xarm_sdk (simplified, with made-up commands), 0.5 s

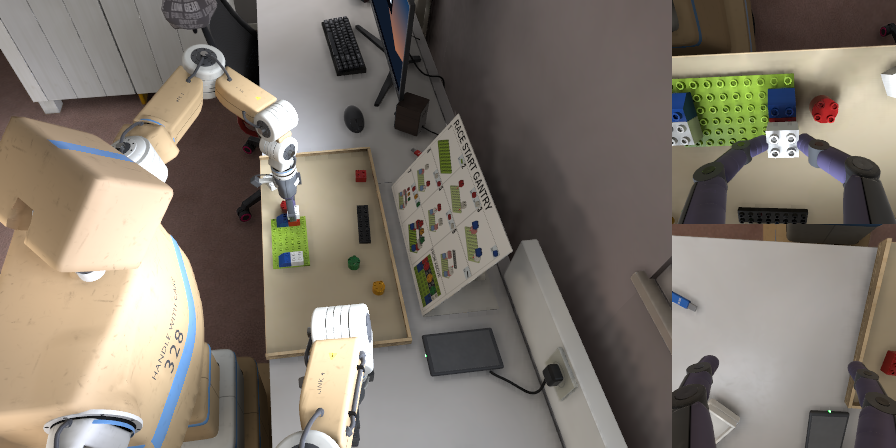R 390 -123 153, 0 0 -100, 0 100 0, 126, tips 0 -74 146, 0 74 147. L 316 418 67, 6 0 -100, 2 100 0, 25, tips 0 20 145, 0 -21 146. Base. Camera 333 -420 1110, 7 59 -80, 99 -12 -1
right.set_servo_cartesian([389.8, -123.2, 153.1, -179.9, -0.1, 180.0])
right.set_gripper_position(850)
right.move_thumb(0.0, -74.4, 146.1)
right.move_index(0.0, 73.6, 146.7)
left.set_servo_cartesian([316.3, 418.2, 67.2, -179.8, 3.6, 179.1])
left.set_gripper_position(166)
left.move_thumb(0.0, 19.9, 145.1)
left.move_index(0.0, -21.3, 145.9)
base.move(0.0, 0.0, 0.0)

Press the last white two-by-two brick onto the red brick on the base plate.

right.set_servo_cartesian([390.0, -123.3, 153.0, -179.9, -0.1, 180.0])
left.set_servo_cartesian([317.3, 417.5, 66.2, -179.8, 3.6, 179.1])
left.set_gripper_position(68)
left.move_thumb(0.0, -6.3, 132.4)
left.move_index(0.0, 17.9, 124.8)
base.move(0.1, 0.0, 0.0)
